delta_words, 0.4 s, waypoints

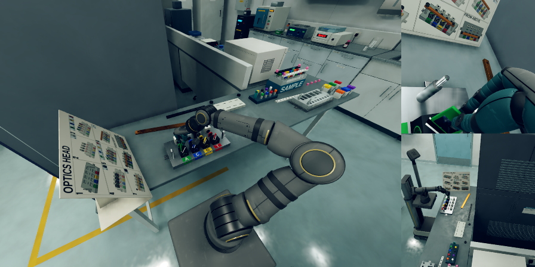R -87 477 401, -3 100 1, -93 -3 37, 0, tips 13 33 105, 14 45 106, 6 38 54. Base. Camera 584, 0 72 70, 100 0 0

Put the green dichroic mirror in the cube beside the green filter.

R right 1 down 9 tipaway 1 ccw 1 open 1t502511496i501491497m500500500
